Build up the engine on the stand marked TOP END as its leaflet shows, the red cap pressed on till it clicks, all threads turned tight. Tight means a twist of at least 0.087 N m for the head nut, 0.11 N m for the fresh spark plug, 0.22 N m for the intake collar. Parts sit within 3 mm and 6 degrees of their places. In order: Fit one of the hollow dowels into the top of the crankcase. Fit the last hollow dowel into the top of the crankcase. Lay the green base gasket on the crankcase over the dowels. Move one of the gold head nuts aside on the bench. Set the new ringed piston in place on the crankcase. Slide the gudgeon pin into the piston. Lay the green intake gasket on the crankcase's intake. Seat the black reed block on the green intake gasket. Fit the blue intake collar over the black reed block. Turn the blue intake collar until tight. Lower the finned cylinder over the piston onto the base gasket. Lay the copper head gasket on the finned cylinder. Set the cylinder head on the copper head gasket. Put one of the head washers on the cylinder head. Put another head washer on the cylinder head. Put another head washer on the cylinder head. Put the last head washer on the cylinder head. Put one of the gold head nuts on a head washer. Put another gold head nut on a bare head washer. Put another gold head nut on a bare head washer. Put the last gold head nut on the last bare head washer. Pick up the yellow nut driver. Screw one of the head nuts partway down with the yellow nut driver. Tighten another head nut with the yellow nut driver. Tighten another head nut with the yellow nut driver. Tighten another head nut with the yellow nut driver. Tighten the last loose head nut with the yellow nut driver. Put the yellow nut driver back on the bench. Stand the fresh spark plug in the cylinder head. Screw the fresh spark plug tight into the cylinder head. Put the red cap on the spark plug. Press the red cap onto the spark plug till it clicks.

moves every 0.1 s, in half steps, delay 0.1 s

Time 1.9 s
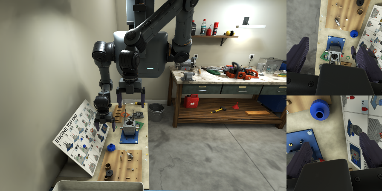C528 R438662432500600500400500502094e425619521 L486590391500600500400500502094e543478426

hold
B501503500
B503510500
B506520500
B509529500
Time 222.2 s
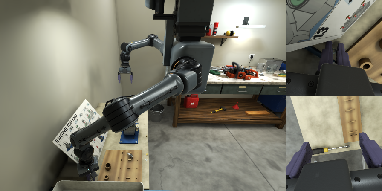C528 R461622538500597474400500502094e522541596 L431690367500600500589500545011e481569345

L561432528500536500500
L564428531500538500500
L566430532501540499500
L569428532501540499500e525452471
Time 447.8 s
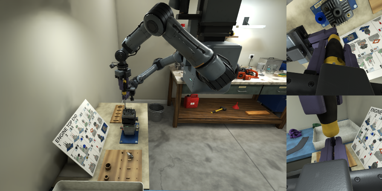C528 R467618462481500402402499519007e537591579 L468602465500600500426500433034e515501409

L500500500500610500500e501498499
L500500500500610500500e498502496
L500500500500612500500e498502496
L501500499501612499500e500498497
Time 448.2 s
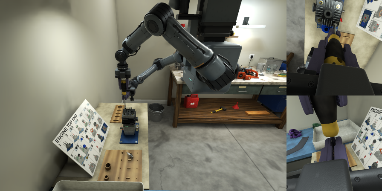C528 R467618462481500402402500519007e537591579 L468602465500600499401500510034e515501409

L500500500501610499500e504494501
L500500500500610500500
L501500501500610500500
L501500501500598500500
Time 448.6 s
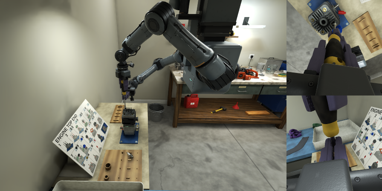C528 R467618462481500402402500519007e537591579 L468602465500600500441500581034e516499410

L501500501499576499500
L501500499500548500500
L501500499500520500500
hold
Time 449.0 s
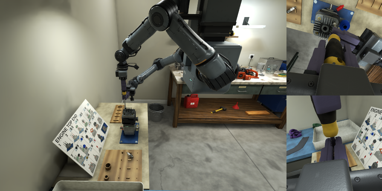C528 R467618462481500402402500519007e537591579 L468602465499600500495500600034e520496413

L500500500499500499500
hold
hold
L500500500500500500510
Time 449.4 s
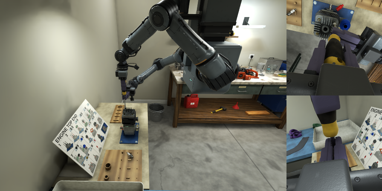C528 R467618462481500402402500519006e537591579 L468602465499600500497500600034e520496414

hold
hold
hold
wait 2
L500500500500488500500
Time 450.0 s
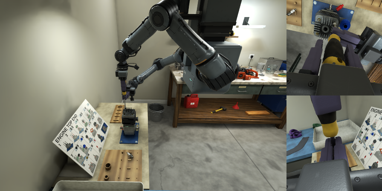C528 R467618462481500402402500519006e537591579 L468602465500600500497500600044e520496414

L500498500500466500500
L500498500500438500500
L500500500500410500500
L501500499500394500500
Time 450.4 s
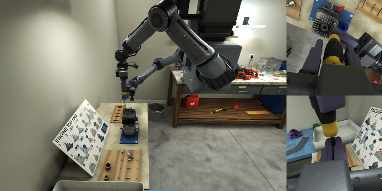C528 R467618462481500402402500519006e537591579 L468601465499600500472500596044e518497412

L501500499500390500500
L500500500500390500500
L500500500500390500500
L500500500500390500500
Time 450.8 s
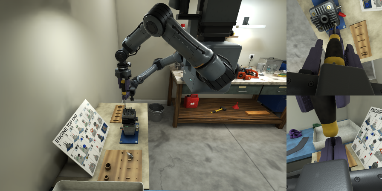C528 R467618462481500402402500519006e537591579 L468601465500600500411500545044e513502408

L500500500500390500500
L500500500500390500500
L500500500500390500500
L501502501500390500500
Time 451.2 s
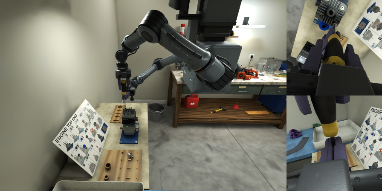C528 R467618462481500402402500519006e537591579 L468601465500600500407500464044e508508404

L500502500500390500500
L500500500500390500500e487522493
L500500500500390500500e497506497
L500500500500390500500e500500500
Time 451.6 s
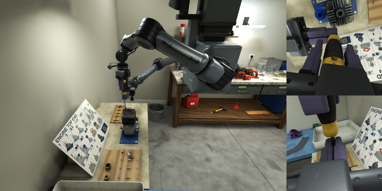C528 R467618462481500402402500519006e537591579 L468601465500600500464500407044e505514402

L500500500500390500500e499502501
L500500500500390500500e500500503
L500500500500388500500e499502501
L501500501500388500500e500500500
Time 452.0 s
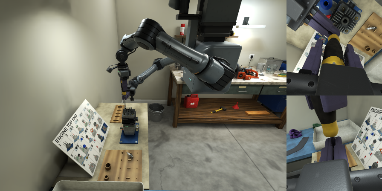C528 R467618462481500402402500519006e537591579 L468601465500600500545500411044e505514401

L500500500500390500500e503494503
L500500500500390500500e501498501
L500500500500390500500e500500503
L500500500500390500500e500500500
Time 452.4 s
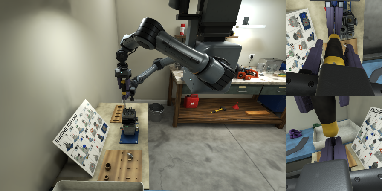C528 R467618462481500402402500519006e537591579 L468601465500600500597500474044e505513402

L500500500500390500500e499502501
L500500500500390500500e500500500
L500500500500390500500e499502499
L500500500500390500500e500500500
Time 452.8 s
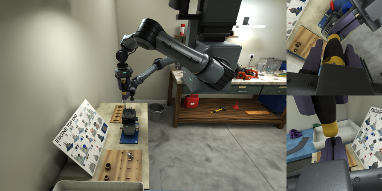C528 R467618462481500402402500519006e537591579 L468601465500600500584500555044e505514402

L500500500500388500500
L500500500500402500500e491516495
L500500500500424500500
L500500500500452500495e490522493
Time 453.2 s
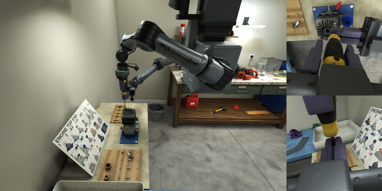C528 R467618462481500402402500519006e537591579 L468601465500600500519500598044e503516401

L500500500500480500500
L500500500500496500495
hold
hold
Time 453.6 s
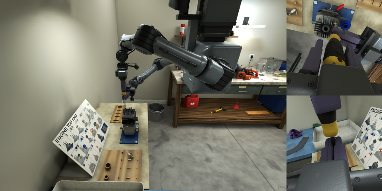C528 R467618462481500402402500519006e537591579 L468601465500600500497500600044e502519401

L500500500500500500495
hold
L500500500500500500495
hold
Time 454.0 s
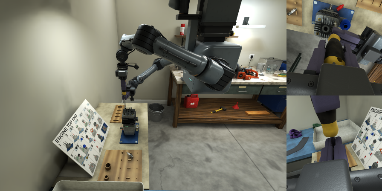C528 R467618462481500402402500519006e537591579 L468601465500600500497500600034e502519401

L500500500500500500495
L500500500500512500500e503492500
L500500500500532500504e511476503
L500500500500558500500
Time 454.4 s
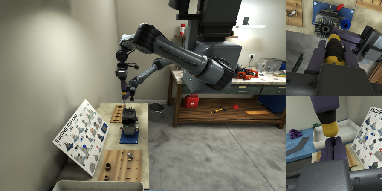C528 R467618462481500402402500519007e537591579 L468601465500600500504500600034e502518401

L501500501500582500500e514476508
L501500501500596500500
L503500500500600500500
L503502500500600500500
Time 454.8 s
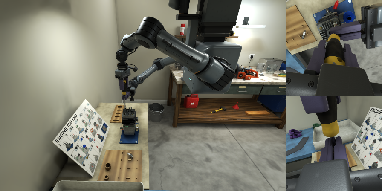C528 R467618462481500402402500519007e537591579 L468601465500600500562500578034e505512402

L500502500500600500500
L500502500500602500500
L500502500500602500500
L501502499500600500500e520474517
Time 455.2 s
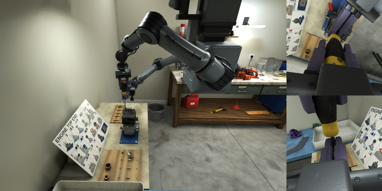C528 R467618462481500402402500519007e537591579 L468601465500600500599500514034e508508404

L503502500500600500500
L501502499499602501500
L501502499497602500500
L500502500497602500500
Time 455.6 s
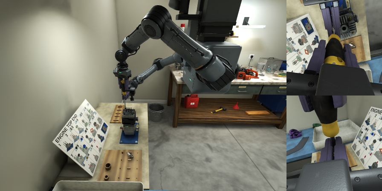C528 R467618462481500402402500519007e537591579 L468601465500600501582500442034e512503406

L501502499499604501500e510488510
L503502500500604500500e501496501
L503502500499604499500e501500501
L503502500499604499504e500502503
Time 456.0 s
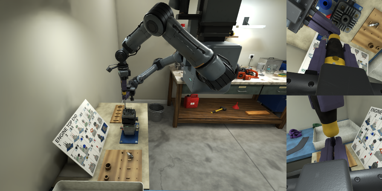C528 R467618462481500402402500519007e537591579 L468601465499600500519500402032e514501408

L500502500499604499504e497502500
L501502499499594499504
L500502500499574499504
L500500500499548499500e502500504
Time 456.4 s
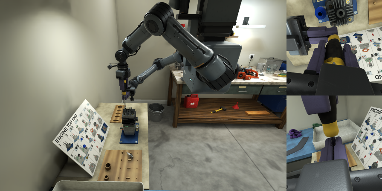C528 R467618462481500402402500519007e537591579 L468602465500600500452500412034e515500408

L500500500500522500500
hold
hold
hold
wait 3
